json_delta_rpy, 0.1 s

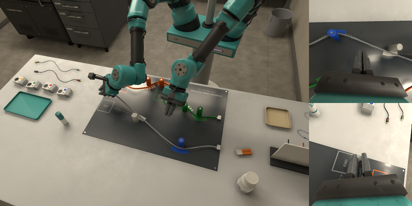R 828 -247 66, 18 -68 -71, -79 -52 31, 11. L 819 106 95, 65 -5 -76, -6 -100 1, 2. Camera 1235 320 801, -49 -33 -80, -47 88 -8

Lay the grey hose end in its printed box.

{"right": {"position": {"x": 5.6, "y": -2.5, "z": 0.7}, "rotation": {"roll": 0.5, "pitch": -1.9, "yaw": -3.5}, "grip": 0.00}, "left": {"grip": 0.06}}
